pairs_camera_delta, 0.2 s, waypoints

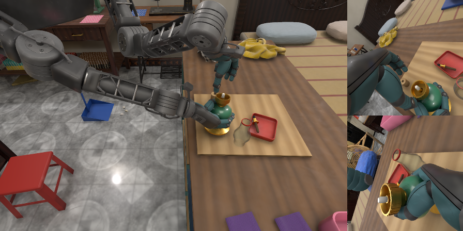R 185 -25 669, 76 -34 55, 50 86 -15, 42, tips 22 19 124, 21 77 125, 4 76 125, -12 72 122. L 155 -104 590, 3 72 70, -63 56 -54, 66, tips 15 -6 125, 24 -87 125, 6 -87 125, -10 -40 66. Base. Camera 541, -2 -71 -70

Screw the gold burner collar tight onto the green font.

R: position x=-4 y=-3 z=+11 rotation rx=+0.1 ry=+0.0 rz=-0.4 grip=-15 thumb thumb_x=-6 thumb_y=+9 thumb_z=-1 index index_x=+0 index_y=-5 index_z=+0 middle middle_x=+0 middle_y=+0 middle_z=+0 ring ring_x=-1 ring_y=+2 ring_z=+0 | L: position x=-1 y=-1 z=+2 rotation rx=+0.1 ry=+0.0 rz=+0.0 grip=+1 thumb thumb_x=+0 thumb_y=-1 thumb_z=+0 index index_x=+0 index_y=+0 index_z=+0 middle middle_x=+0 middle_y=+0 middle_z=+0 ring ring_x=+0 ring_y=+0 ring_z=+0 | base forward=+0 left=+0 turn_left=+0.0
